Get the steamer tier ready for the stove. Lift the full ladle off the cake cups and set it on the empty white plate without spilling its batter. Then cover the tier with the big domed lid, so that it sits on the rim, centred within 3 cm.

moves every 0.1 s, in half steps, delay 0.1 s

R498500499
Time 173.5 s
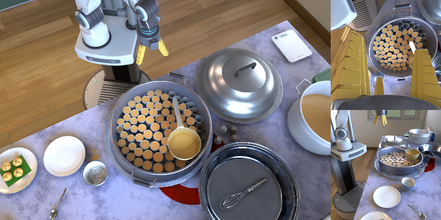C565 R485726419500600500599500488101e434656462

R498502496500498500500
R499508490498494499496
R503516481498488496500
R507526471496482495492
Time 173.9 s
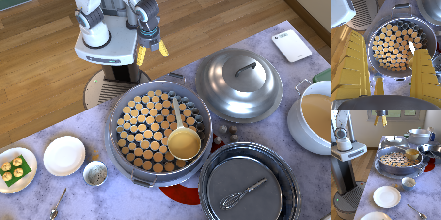C565 R486728418501600499600499493097e435656461

R510534459493474493500
R511540453491468492495
R512544448490466494500
R512544448490466494495
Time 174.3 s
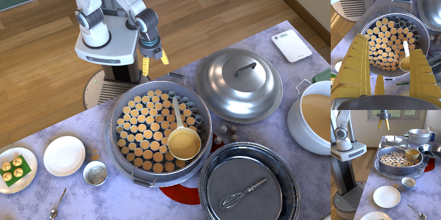C565 R489736408506600494599495514088e438659456

R514544449487466494500
R512544448487466494495
R512542448486466496500
R512542448486466496496
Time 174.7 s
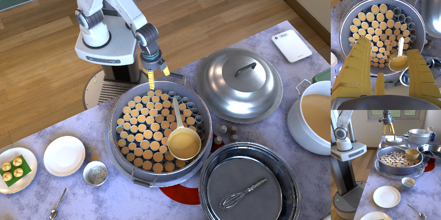C565 R492746398512599488592494539081e441662450

R513542451485466497500
R513542451485466497495
R511542450484466499500
R511542450484466499495
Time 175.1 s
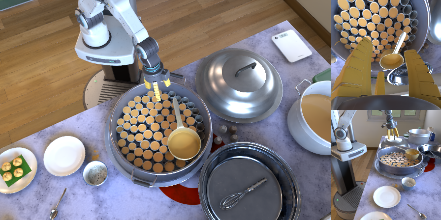C565 R496756386517596480577499564072e445667444

R511542450484468499500
R511540453483468501495
R510540452484468502500
R510540452482468503495
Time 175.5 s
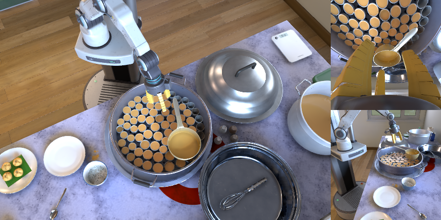C565 R499764377521594474562507578066e448673437

R511542453482468503500
R511540453481468504495
R511540453482468505500
R510540452482468505495
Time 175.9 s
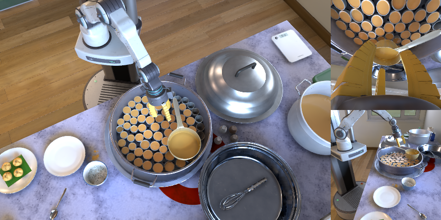C565 R502773367525591468541520589059e452681430

R511540453480468506500
R511538453480470506496
R508536458482472505500
R507532464484476506500
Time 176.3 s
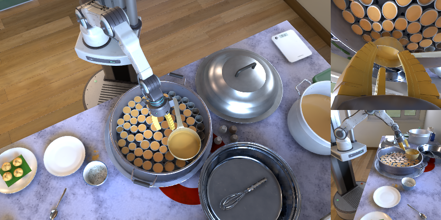C565 R505781357529588462519534592052e454689424

R504524472488482504500
R503514481492488502500
R499506490494494501500
R498500496498498499497
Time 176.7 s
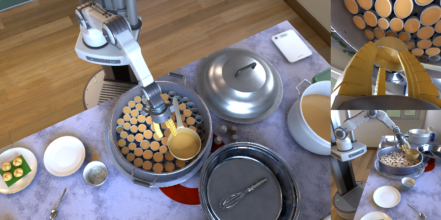C565 R506785353530586459509541591052e455694422

hold
hold
R497500501500500500500
hold
hold
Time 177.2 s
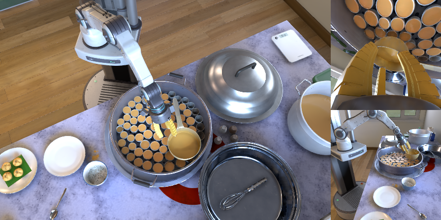C565 R506785353530586458509541591050e455694422

hold
hold
R497498501
R496498500
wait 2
R497498501
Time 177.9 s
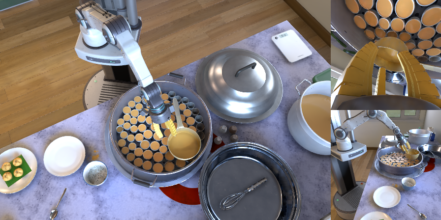C565 R506785353530586458509541591050e455694422

hold
R497500501
R500510500
R502524501
R505544503
R508558503
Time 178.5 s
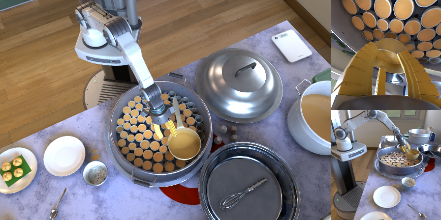C565 R507792354530586459509540591050e456697421

R510562499500498500500
R512552496500498500460
R512534496500500500460
R508520495501500498460
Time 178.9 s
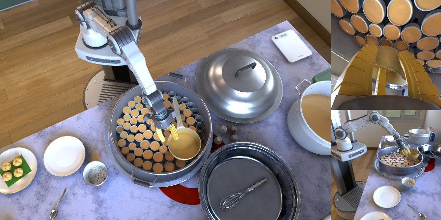C565 R509801353531586459508540591050e459706418

R502508497
R501502498498500499460
R498494499498500499461
R497488501
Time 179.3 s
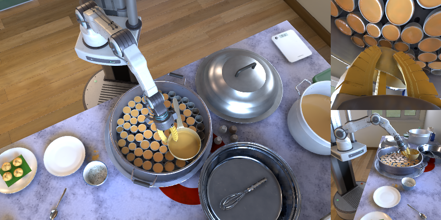C565 R510802352531586459509540591022e460707418

R498478499
R498470499
R498464499
R498460499
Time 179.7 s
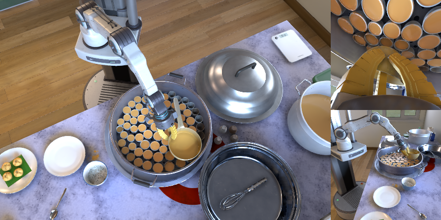C565 R510798352530586460508540591009e459704419

R500468500
R501478503
R502486501
hold
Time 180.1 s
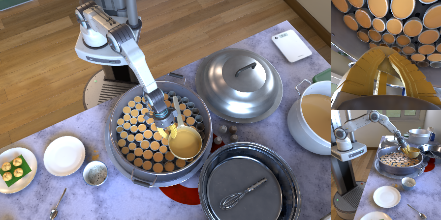C565 R510794352530586460508540591008e458702419

R501494503498500496500
hold
hold
R503494502498500496500
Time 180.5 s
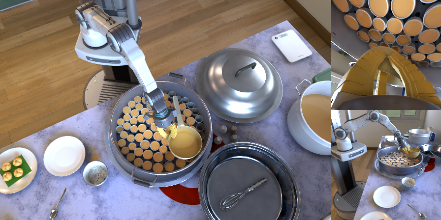C565 R510794352530586460508540591008e458701419

hold
hold
R501496503498500496500
hold
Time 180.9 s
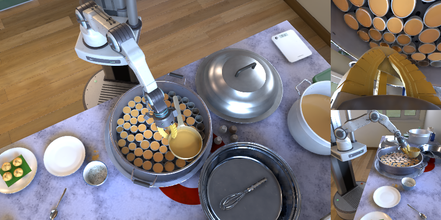C565 R510794352531586459508540591008e458701419

hold
hold
hold
hold
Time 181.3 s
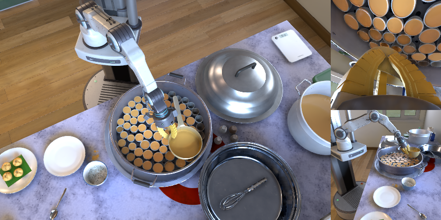C565 R510794352531586459509540591008e458701419

hold
hold
hold
hold
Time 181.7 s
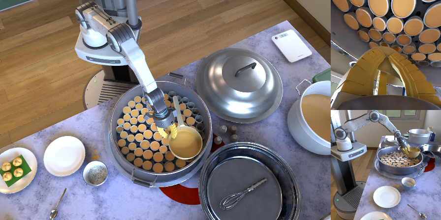C565 R510794352531586459509540591008e458701419

hold
hold
R501488503
R501478503
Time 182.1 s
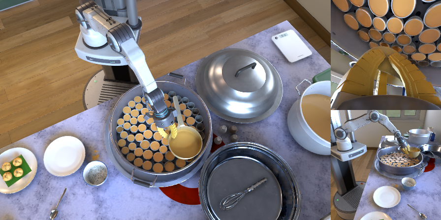C565 R510794352531586459508540591008e458701419

R501462503498500496500
R500448504496500495500
R496430502
R486422503496502495500
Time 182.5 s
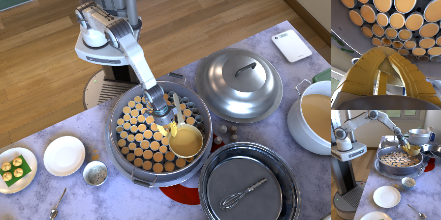C565 R509784352531585458509541591008e456695422

R453430503496506495500
R417448504496512495500
R396470502498516496500
R390486501499518497500
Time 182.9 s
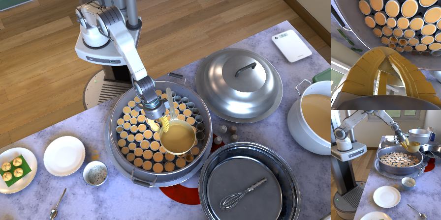C565 R494773352529584454516543589008e447682425

R388498500499518497500
R387500501499518497500
R386500503499520497500
R387498501499520497500
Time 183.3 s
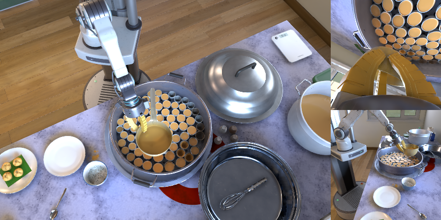C565 R471774352522584451529543586008e437676426

R387498501499522497500
R386498500499522497500
R386500500499522497500
R387498501498522496500
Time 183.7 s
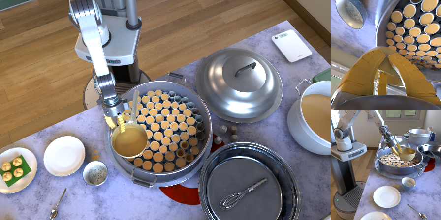C565 R447774352514584448543542580008e426673426

R387500501498522496500
R387498501498524496500
R386498500499524497500
R386498500497524498500
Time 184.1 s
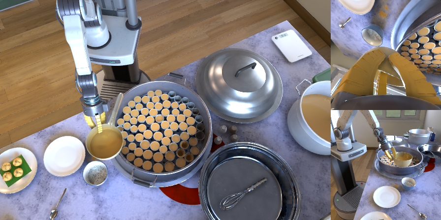C565 R423775352505585447556542571008e416671426

R386500503497524498500
R386500503497524498500
R387504501497524498500
R390510501497524498500
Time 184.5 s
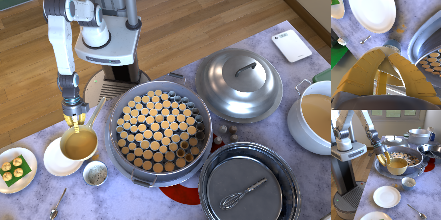C565 R399776352495584447568542560008e406672425

R393524500497522498500
R402540501497520498500
R425564502497514498500
R451584502497510498500
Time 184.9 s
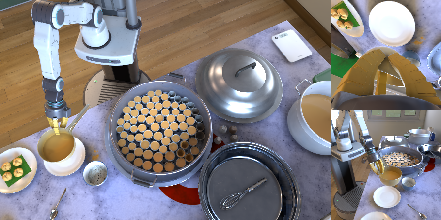C565 R378785352487585448577542549008e396679420

R476594501
R494592501
R504580500
R507564500497498498500
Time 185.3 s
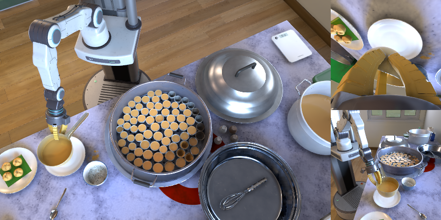C565 R375805352485585449578542547008e391693410

R506544499
R504532500
R504520500
R506512502
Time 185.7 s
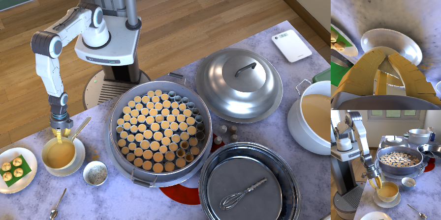C565 R375814352485585449578542547008e390700407

R504502500
hold
hold
R502502501
